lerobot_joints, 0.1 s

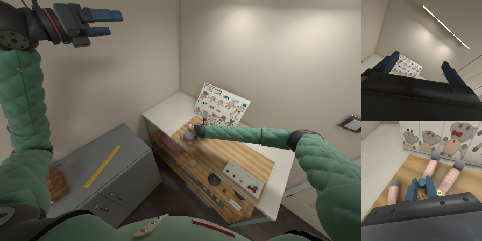R joints 60 34 -99 96 0 -63 -81, 844 -106 848, 82 -4 -58, -5 -100 0, 21. L joints 41 47 4 143 -110 69 46, 578 248 1558, 76 -64 -7, -58 -73 37, 110. Torso joints 858. Base. Camera 144 8 1618, 69 5 -72, 7 -100 0
{"right_j1.pos": 60.2, "right_j2.pos": 34.4, "right_j3.pos": -98.7, "right_j4.pos": 96.1, "right_j5.pos": 0.4, "right_j6.pos": -63.4, "right_j7.pos": -81.4, "right_grip.pos": 19, "left_j1.pos": 40.9, "left_j2.pos": 47.2, "left_j3.pos": 3.8, "left_j4.pos": 143.2, "left_j5.pos": -110.4, "left_j6.pos": 68.7, "left_j7.pos": 45.8, "left_grip.pos": 100, "t1.pos": 858.4, "forward.pos": 0.0, "left.pos": 0.0, "turn_left.pos": 0.0}

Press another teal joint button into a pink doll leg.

{"right_j1.pos": 60.2, "right_j2.pos": 34.4, "right_j3.pos": -98.6, "right_j4.pos": 96.1, "right_j5.pos": 0.5, "right_j6.pos": -63.3, "right_j7.pos": -81.4, "right_grip.pos": 0, "left_j1.pos": 40.9, "left_j2.pos": 47.2, "left_j3.pos": 3.8, "left_j4.pos": 143.2, "left_j5.pos": -110.4, "left_j6.pos": 68.6, "left_j7.pos": 45.7, "left_grip.pos": 100, "t1.pos": 858.4, "forward.pos": 0.0, "left.pos": 0.0, "turn_left.pos": 0.0}
